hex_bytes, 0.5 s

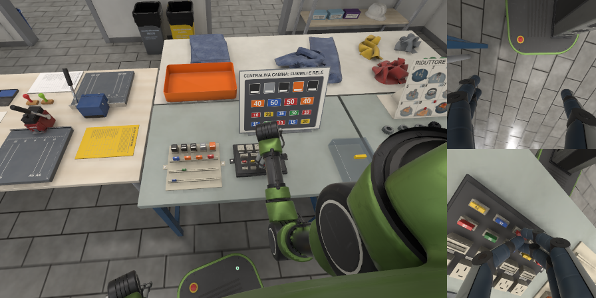R 171 800 456, -14 97 -19, -66 -23 -71, 0, tips 0 -4 143, 12 7 146, -12 0 143. L -272 935 -69, -4 100 3, 24 4 -97, 126, tips 0 75 145, 12 -74 147, -12 -74 147. Base. Head -21 56. Camera 1655, 0 83 56, 100 0 0

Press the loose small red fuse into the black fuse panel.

7E97F681B800800800FFF8008008008007F57F0800800800800800800800800800000800800800800800800800800800800800800800800
